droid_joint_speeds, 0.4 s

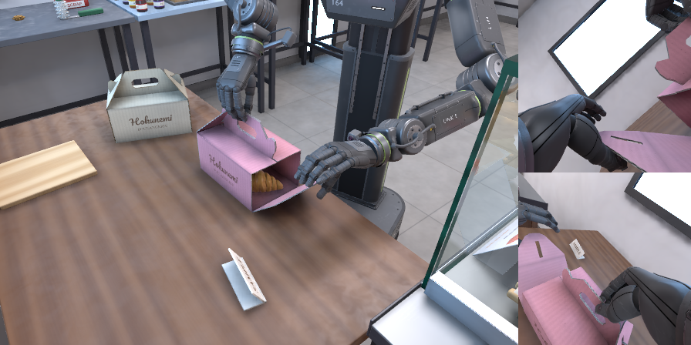R joints 100 19 -112 82 66 -52 80, 634 -20 155, 0 14 -99, 100 -1 0, 0, tips 12 34 104, 16 46 105, 3 44 105, -10 40 102, -23 42 92. L joints 41 34 -45 72 22 0 27, 715 178 113, 71 -30 -63, -58 25 -77, 67, tips 14 1 105, 17 -79 105, 3 -79 105, -10 -79 103, -23 -80 90. Torso joints 709. Base. Camera 1209 402 539, -66 -45 -60, -56 83 -1

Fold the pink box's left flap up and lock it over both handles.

[0.00, 0.00, 0.00, 0.00, 0.00, 0.00, 0.00, 1.00, 0.000, 0.000, 0.000, 0.000, 0.000, 0.000, 0.000, 0.000, 0.000, 0.000, 0.000, 0.000, 0.000, 0.000, 0.000, 0.83, 0.26, -1.11, 0.28, 0.42, -0.03, 0.34, 0.18, 0.000, 0.000, 0.000, 0.000, 0.000, 0.000, 0.000, 0.000, 0.000, 0.000, 0.000, 0.000, 0.000, 0.000, 0.000, 0.000, 0.000, 0.000, 0.000]
